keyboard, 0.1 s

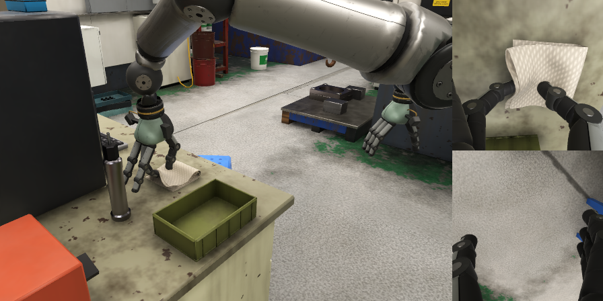R 506 438 936, 0 100 0, -100 0 -7, 126, tips 0 -75 145, 23 74 147, 0 74 147, -23 74 147. L -159 405 743, 7 99 9, 65 -11 75, 22, tips 0 22 144, 23 -96 135, 0 -18 146, -23 -95 135. Camera 1145, 0 43 90, 100 0 0

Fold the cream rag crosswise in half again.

L> z18 thumb 0 -1 1 middle 0 1 1
